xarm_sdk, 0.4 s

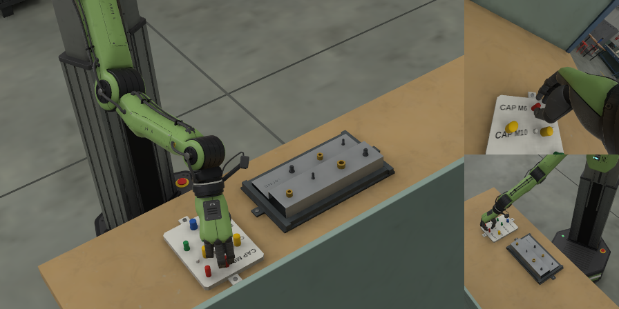R 584 -487 48, 0 0 -100, 60 -80 0, 16, tips 15 32 123, 24 63 125, 6 64 124, -10 40 65. Base. Camera 1246 -1347 1271, -44 61 -66, 85 52 -8
arm.set_servo_cartesian([584.5, -487.2, 47.9, -179.9, 0.1, 37.2])
arm.set_gripper_position(144)
arm.move_thumb(15.5, 31.9, 123.3)
arm.move_index(23.5, 62.9, 124.6)
arm.move_middle(6.0, 63.5, 124.2)
arm.move_ring(-9.8, 40.3, 65.4)
base.move(0.0, 0.0, 0.0)

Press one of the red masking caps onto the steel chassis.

arm.set_servo_cartesian([584.8, -486.7, 37.5, -179.9, 0.1, 37.9])
arm.set_gripper_position(164)
arm.move_thumb(14.9, 29.6, 124.8)
arm.move_index(24.1, 63.3, 125.7)
arm.move_middle(6.0, 64.0, 125.2)
arm.move_ring(-10.2, 40.3, 65.7)
